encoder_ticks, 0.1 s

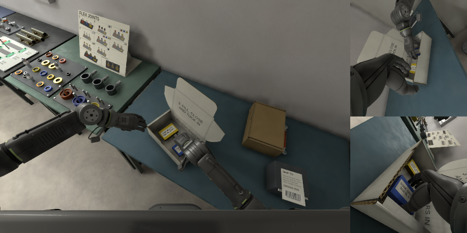R joints 0 13 -40 102 -5 -55 0, 416 -34 17, 18 -19 -97, 76 65 2, 71, tips 13 -2 105, 18 81 105, 4 81 106, -11 81 102, -23 79 90. L joints 31 57 -55 107 89 -45 -69, 441 164 132, 27 -11 -96, 4 99 -10, 44, tips 13 -11 104, 18 -67 105, 3 -67 105, -10 -68 102, -23 -69 92. Torso joints 845. Base. Head 0 56. Camera 124 1 703, 56 0 -83, 0 -100 0
2048,2201,1594,3208,1990,1421,2053,71,13,-2,105,18,81,105,4,81,106,-11,81,102,-23,79,90,2405,2698,1417,3265,3062,1535,1262,44,13,-11,104,18,-67,105,3,-67,105,-10,-68,102,-23,-69,92,845,0,0,2048,2047,2686

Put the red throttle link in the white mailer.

2049,2203,1595,3224,1993,1407,2051,70,13,-2,105,18,81,105,4,81,106,-11,81,102,-23,80,90,2405,2698,1417,3265,3062,1535,1262,44,13,-11,104,18,-68,105,3,-67,105,-10,-68,103,-23,-69,92,845,0,0,2048,2047,2686
